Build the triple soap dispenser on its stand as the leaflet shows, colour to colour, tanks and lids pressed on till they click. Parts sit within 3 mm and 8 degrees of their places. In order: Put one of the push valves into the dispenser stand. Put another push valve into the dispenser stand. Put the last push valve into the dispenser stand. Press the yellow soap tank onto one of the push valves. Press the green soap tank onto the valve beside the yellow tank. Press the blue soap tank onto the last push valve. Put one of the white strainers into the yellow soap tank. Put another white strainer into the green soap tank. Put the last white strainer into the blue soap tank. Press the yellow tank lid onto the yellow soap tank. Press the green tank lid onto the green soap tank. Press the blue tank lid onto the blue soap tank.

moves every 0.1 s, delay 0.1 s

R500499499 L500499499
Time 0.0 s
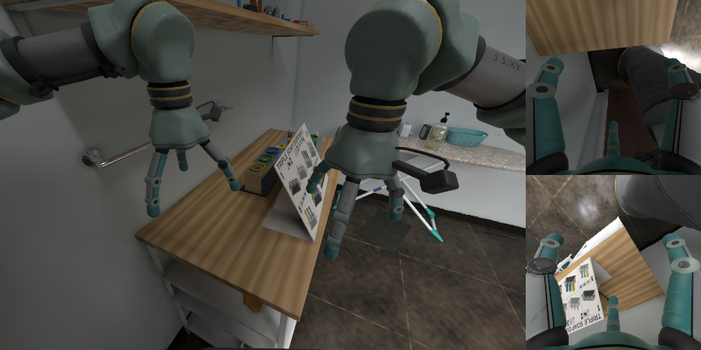C533 R532557310500600500400500502142t500418647i571541647m429541647e597523302 L464556329500600500600500498142t500582647i571459647m429459647e402514301 E501532

B500498502
B499494508
B497488517
B495482527
B494476536
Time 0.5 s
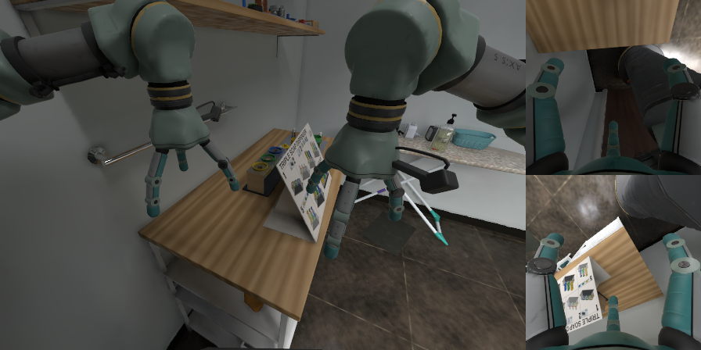C533 R532557310500600500400500502142t500418647i571541647m429541647e597523301 L464556329500600500600500498142t500582647i571459647m429459647e403514302 E501532

B494470544
B493465552
B492460559
B491455566
B491451571
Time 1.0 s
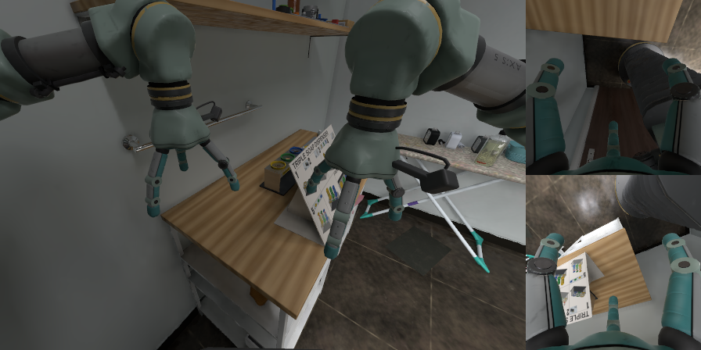C533 R532557311500600500400500502142t500418647i571541647m429541647e597523300 L464556329500600500600500498142t500582647i571459647m429459647e402514304 E501532

B490447577
B490445581
B489442584
B489441586
B489440588
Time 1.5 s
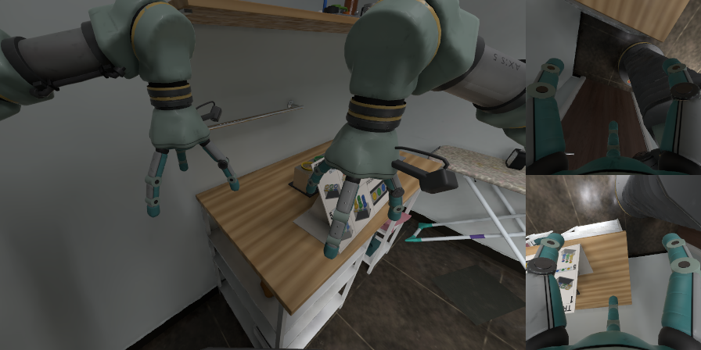C532 R532557311500600500400500502142t500418647i571541647m429541647e596523300 L464556329500600500600500498142t500582647i571459647m429459647e402514305 E501532

B490439588
B490439587
B490441586
L501499499 B490443584
B490445580
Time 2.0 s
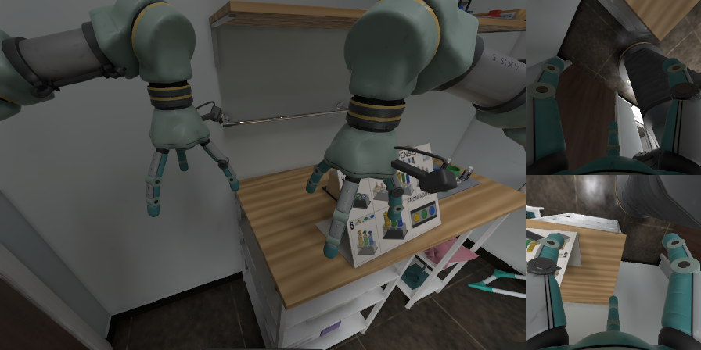C532 R532557311500600500400500502142t500418647i571541647m429541647e596523300 L464556329500600500600500498142t500582647i571459647m429459647e401514305 E501532

B490448576
B491452570
B492457564
R499499499 B492461557
B493466550
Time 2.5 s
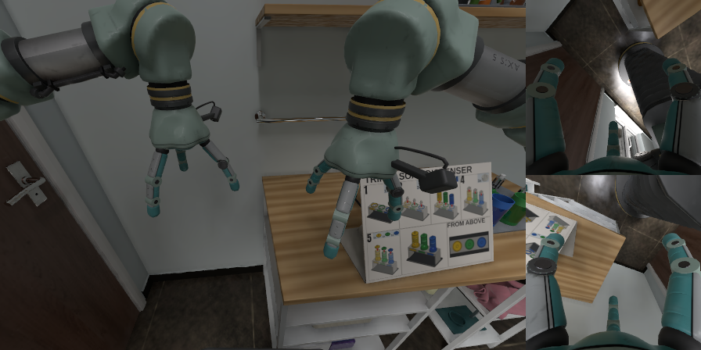C532 R532557311500600500400500502142t500418647i571541647m429541647e596523301 L464556329500600500600500498142t500582647i571459647m429459647e401514304 E501532

B494471542
B495477534
B496483525
B497490516
B499495507
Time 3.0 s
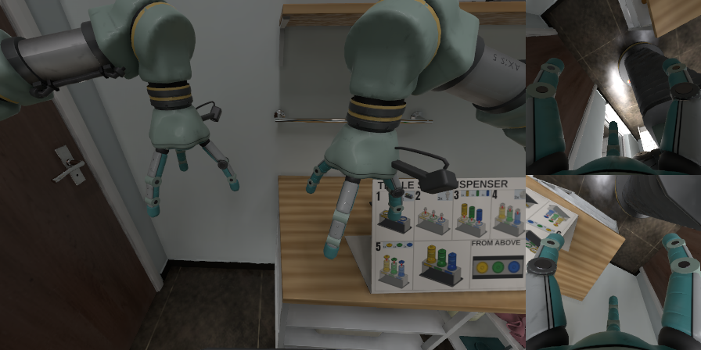C532 R532557311500600500400500502142t500418647i571541647m429541647e596523302 L464556329500600500600500498142t500582647i571459647m429459647e401514302 E501532

B499496503
B498492504
B495486509
B493478513
B491471517
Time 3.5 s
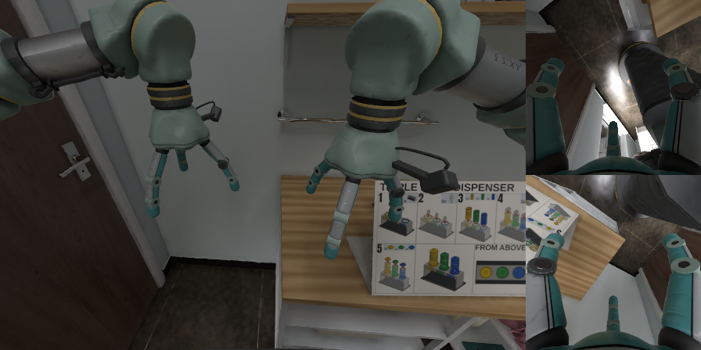C533 R532557310500600500400500502142t500418647i571541647m429541647e597523301 L464556329500600500600500498142t500582647i571459647m429459647e403514301 E501532

B490465520
B489460524
B487455527
B486450531
B484445533
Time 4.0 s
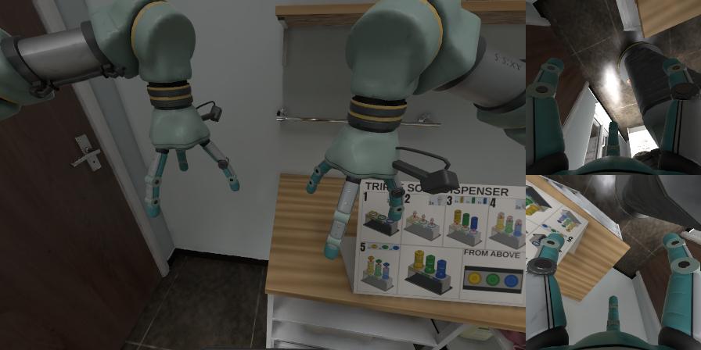C533 R532557310500600500400500502142t500418647i571541647m429541647e596523301 L464556329500600500600500498142t500582647i571459647m429459647e401514303 E501532

B484440536
B482436538
B482433540
B481430541
B481428543
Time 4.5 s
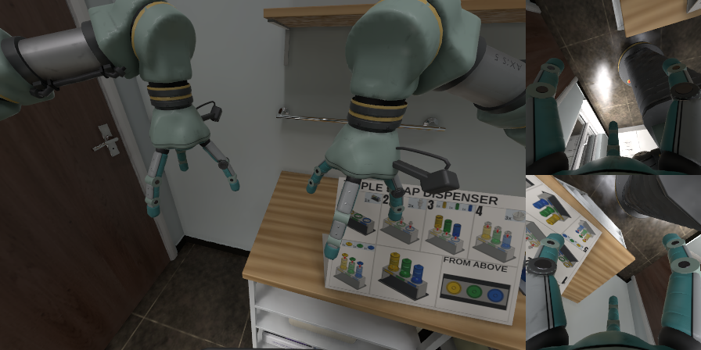C532 R532557311500600500400500502142t500418647i571541647m429541647e595523302 L464556329500600500600500498142t500582647i571459647m429459647e400514304 E501532

B480426544
B480425545
B480424545
B480425545
B480426544
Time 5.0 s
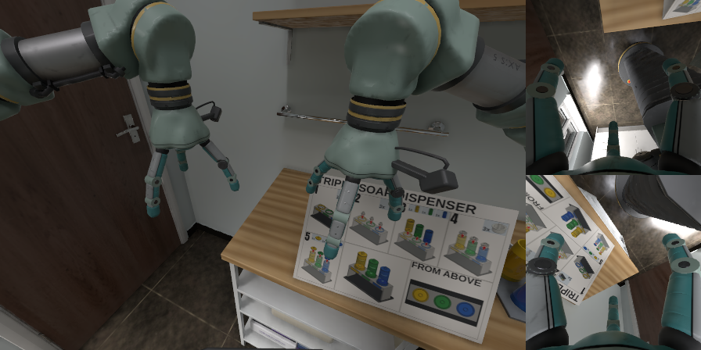C532 R532557311500600500400500502142t500418647i571541647m429541647e594523302 L464556329500600500600500498142t500582647i571459647m429459647e400514304 E501532

B480427543
B480428542
B481431541
B482434540
B483438537
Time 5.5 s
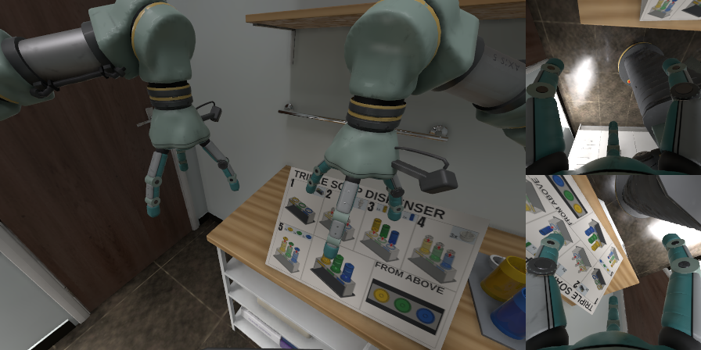C532 R532557311500600500400500502142t500418647i571541647m429541647e594523302 L464556329500600500600500498142t500582647i571459647m429459647e400514304 E501532

B484441535
B485446532
B486451530
B488457526
B489462523
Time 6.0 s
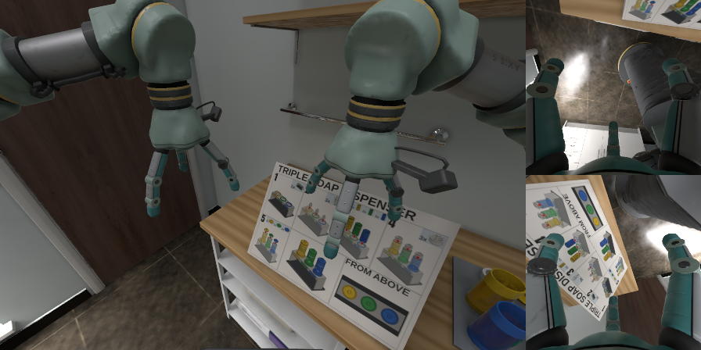C532 R532557311500600500400500502142t500418647i571541647m429541647e595523302 L464556329500600500600500498142t500582647i571459647m429459647e400514303 E501532

B491468519
B492474516
B494480512
B496487508
B498493504
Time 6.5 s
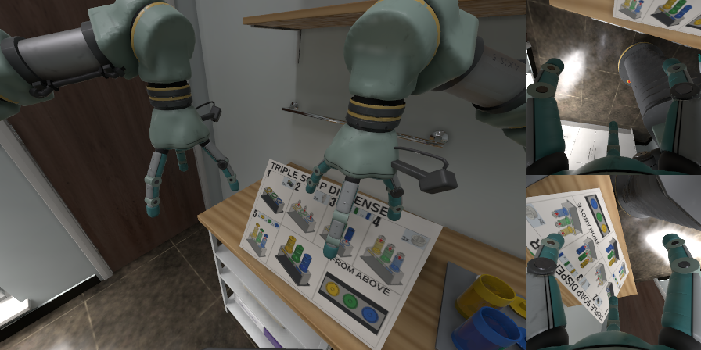C532 R532557311500600500400500502142t500418647i571541647m429541647e595523302 L464556329500600500600500498142t500582647i571459647m429459647e401514302 E501532

hold
hold
hold
hold
hold
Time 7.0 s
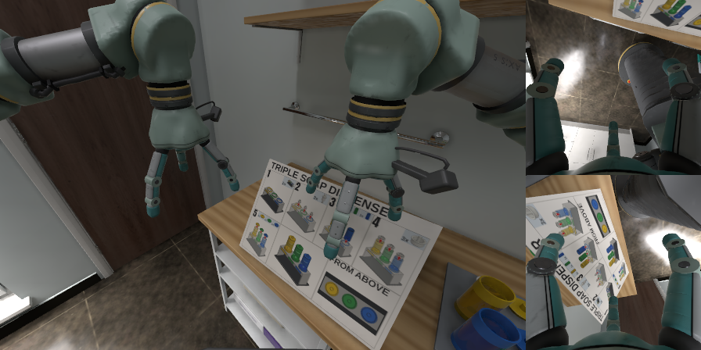C533 R532557310500600500400500502142t500418647i571541647m429541647e597523302 L464556329500600500600500498142t500582647i571459647m429459647e402514301 E501532

hold
hold
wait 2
E489502
E464506
E430513
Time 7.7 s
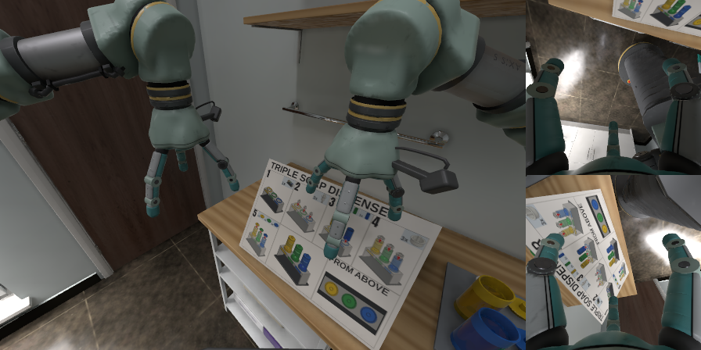C533 R531557311500600500400500502142t500418647i571541647m429541647e596523302 L464556329500600500600500499142t500582647i571459647m429459647e402514300 E500532

E396519
E373523
E364524
E372523
E395519
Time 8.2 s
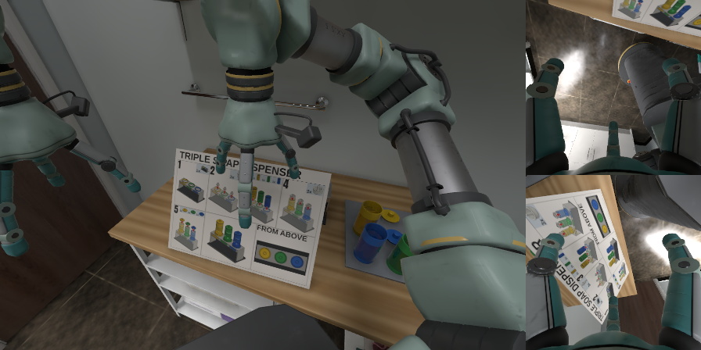C538 R488555317500600500411500454142t500418647i571541647m429541647e549521341 L420554301500600500589500546142t500582647i571459647m429459647e378512247 E472538

E431512
hold
hold
hold
hold
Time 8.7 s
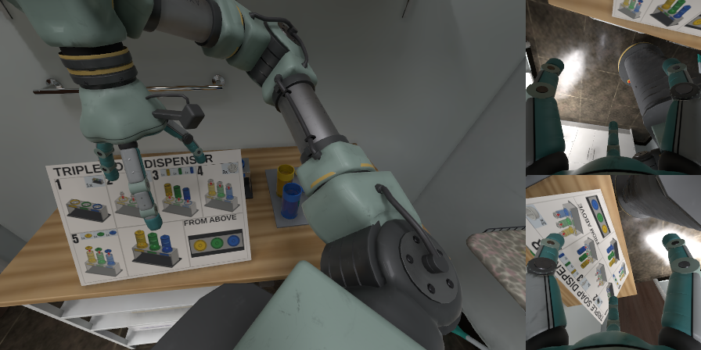C541 R456554308500600500434500425142t500418647i571541647m429541647e504519352 L398552268500600500566500575142t500582647i571459647m429459647e380511203 E451541

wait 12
L501498499
Re499500501 L501496499e500498502
R501500499e499500502 L501492499e500494502
Re498499503 L501489499e500491502
Re498498504 L501486499e500488502
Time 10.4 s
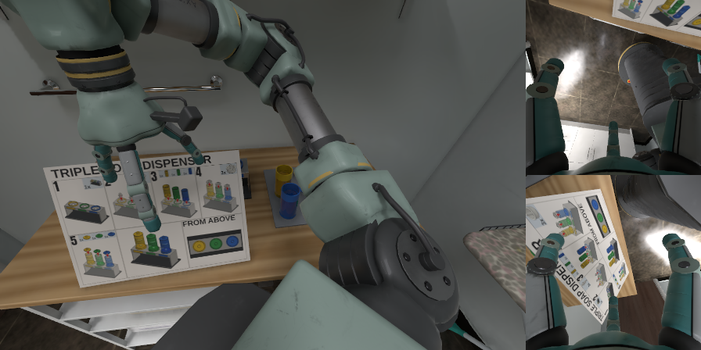C541 R456555308500600500435500424142t500418647i571541647m429541647e503520353 L398552268500600500565500576142t500582647i571459647m429459647e380511202 E450541

Re498497504 L501484499e499486502
Re498496505 L501481499e499483502
Re497496505 L501479499e499480502
Re497496505 L501477499e500478502
Re498495505 L501475499e500477502
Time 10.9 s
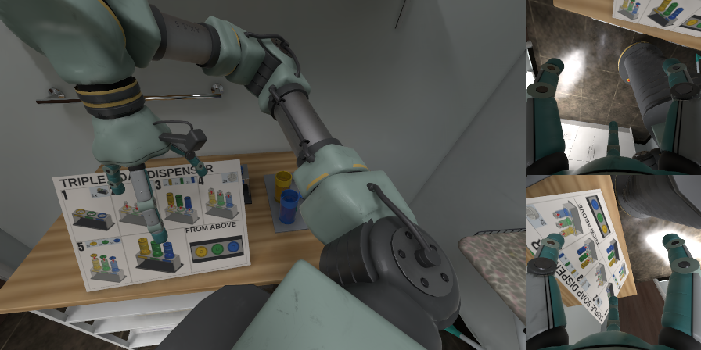C541 R455563308500600500435500424142t500418647i571541647m429541647e503526354 L398552268500600500565500576142t500582647i571459647m429459647e380512202 E450541

Re498495505 L501474499e500476502
Re498494505 L501473499e500475502
Re498494505 L501472499e500474502
Re499494504 L501472499e500474502
Re499494504 L501472499e500474502
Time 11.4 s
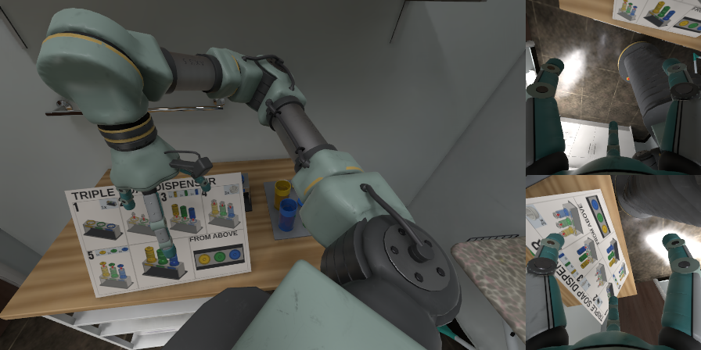C541 R456574308500600500435500424142t500418647i571541647m429541647e502534356 L398551267500600500565500576142t500582647i571459647m429459647e380511202 E450541

Re499494504 L502473499e500474502
Re499493503 L502474499e499475502
Re500493503 L501475499e499476502
Re500493503 L501477499e499478502
Re500494502 L501480499e499481502
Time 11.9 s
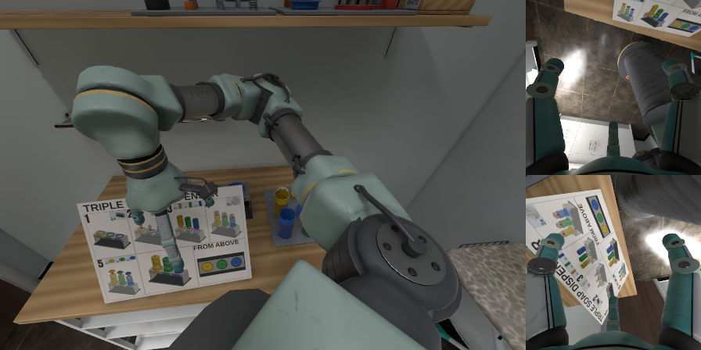C541 R456585308500600500435500424142t500418647i571541647m429541647e501543358 L398552267500600500565500576142t500582647i571459647m429459647e380511202 E450541

R501498499e500495502 L501482499e499484502
R501498499e500496501 L501485499e500487502
Re501497501 L501488499e500489502
L501491499e500493502
hold
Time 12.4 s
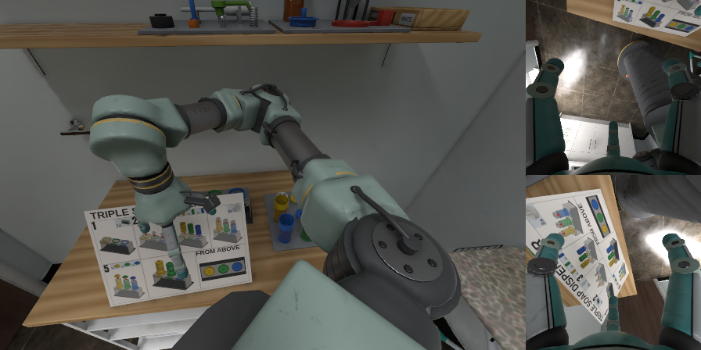C541 R456592308500600500435500424142t500418647i571541647m429541647e501547359 L398552267500600500565500576142t500582647i571459647m429459647e380511202 E450541

hold
L501498499
hold
hold
hold
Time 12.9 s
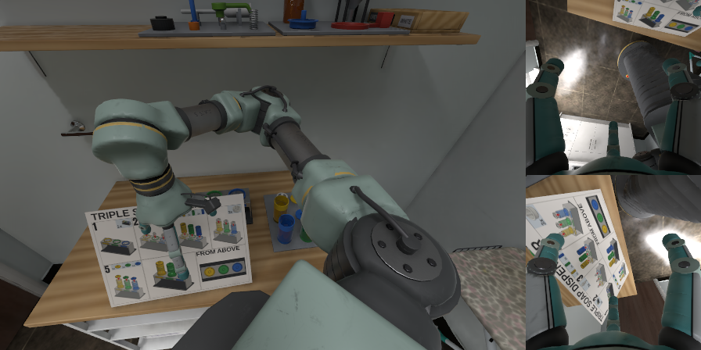C541 R456593308500600500435500424142t500418647i571541647m429541647e502548359 L398552267500600500565500576142t500582647i571459647m429459647e380511202 E450541

R508496505t500505500i496498500m504498500
R516495513t500512500i490494500m510494500
R529496526i490494500m510494500
R539498535t500509499i491495499m509495499
R547500542t500506500i491495500m509495500
R550502543t500506500i490494500m510494500
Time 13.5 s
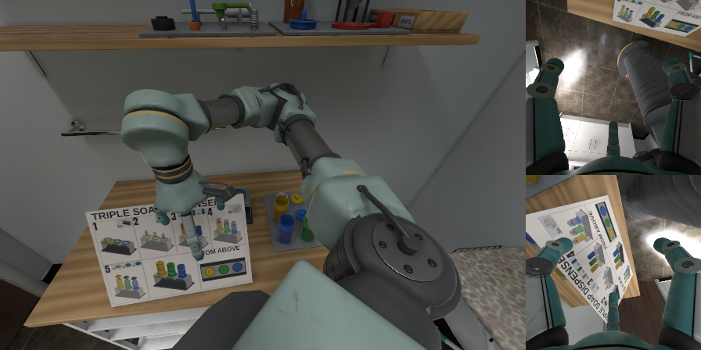C541 R464592315500600500435500424122t500430647i560534647m440534647e514547362 L398552267500600500565500576142t500582647i571459647m429459647e380511202 E450541

R551503542t500506500i490494500m510494500
R551504541t500506500i490494500m510494500
R551504539t500507500i490494500m510494500
R553504538t500508500i490494500m510494500
R555505535t500509500i490494500m510494500
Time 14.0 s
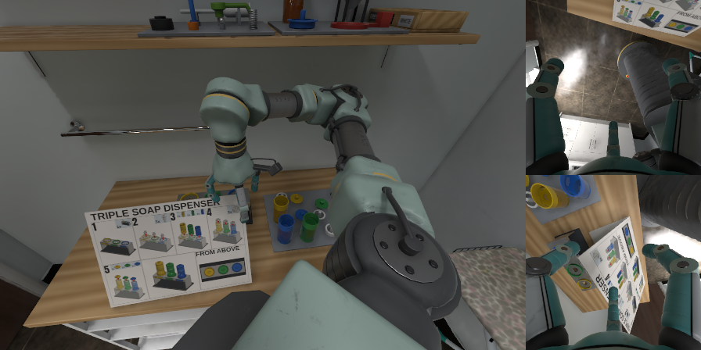C541 R485594334500600499435499424094t500440647i545526647m455526647e549548361 L398552267500600500565500576142t500582647i571459647m429459647e380511202 E450541

R557505533t500509500i490494500m510494500
R558505530t500509500i489494500m511494500
R559505528t500510500i489494500m511494500
R560505524t500512500i489494500m511494500
R561505521t500512500i490494500m510494500
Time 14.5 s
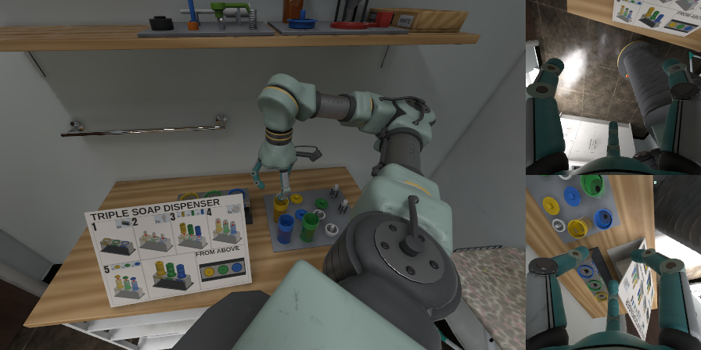C541 R510597349500600499435499424061t500454647i530517647m470517647e579552349 L398552268500600500565500576142t500582647i571459647m429459647e379511202 E450541

R562505518t500512500i495497500m505497500
R563504516t500512500i496498500m504498500e544505458
R564505513t500504500i498499499m502499499e541504455
R565506510t500508497i487492494m513492494e535504453
R565507507t500504500i499499500m501499500e533501454
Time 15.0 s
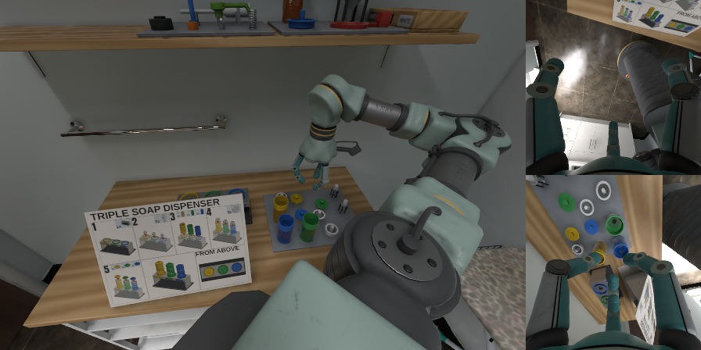C541 R537600358500600499435499424036t500471647i521512647m479512647e601554330 L398552268500600500565500576142t500582647i571459647m429459647e379511202 E450541

R565508506t500507498i493496497m507496497e528500455
R565511504t500514495i486492493m514492493
R563514503501500500500t500501500i501501500m499501500
R560519501t500497503i508505504m492505504
R554522500t500493504
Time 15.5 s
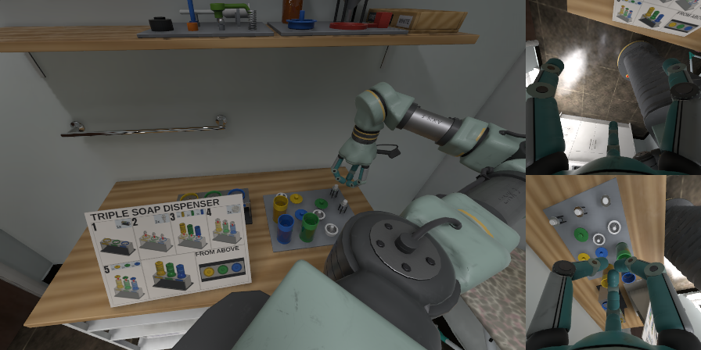C541 R566605361500600500435499424007t500484643i508504641m492504641e613554309 L398552268500600500565500576142t500582647i571459647m429459647e379511202 E450541

R544525500i507504503m493504503e508508477
R532525500e505510485
R519522499e502512492
R510518499
R504511499
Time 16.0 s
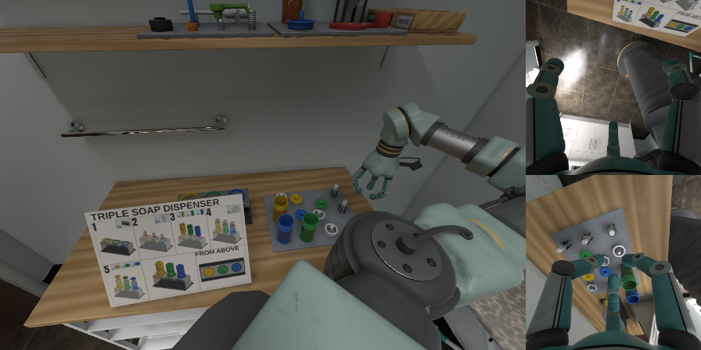C541 R584616361499600500435499424030t500477647i520511647m480511647e617557299 L397552268500600500565500576142t500582647i571459647m429459647e379511202 E450541

R501507498
hold
R500500498
hold
hold
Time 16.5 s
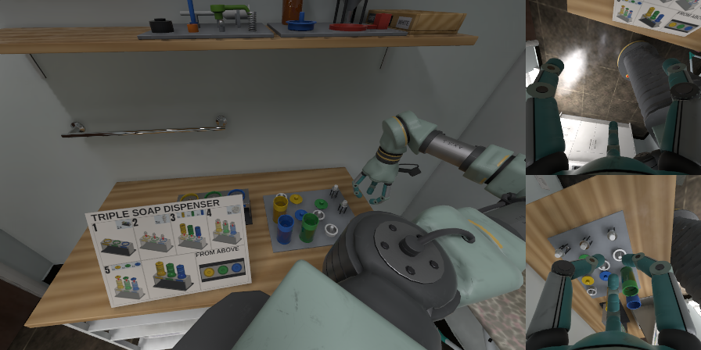C541 R585620361500600500435500424030t500477647i520511647m480512647e617560298 L398553268500600500565500576142t500582647i571459647m429459647e379511202 E450541

hold
hold
R500497498
hold
R500497497
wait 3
